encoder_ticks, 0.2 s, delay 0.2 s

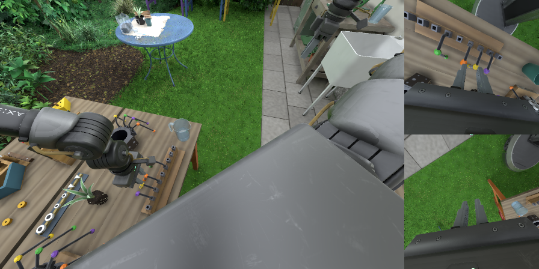R joints -15 129 -17 77 -54 49 -119, 394 -704 426, 12 7 -99, -54 84 0, 16. L joints 107 5 -128 129 -49 -6 -99, 355 98 181, -3 -1 -100, -82 57 2, 24. Torso joints 835. Base. Camera 110 -36 717, 46 -28 -84, -51 -86 0
1881,3518,1853,2920,1428,2603,697,16,3270,2099,593,3512,1488,1984,917,24,835,0,0,2048

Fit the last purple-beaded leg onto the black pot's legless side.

1881,3517,1854,2922,1428,2601,698,16,3221,2061,573,3624,1476,1843,921,24,836,0,0,2048
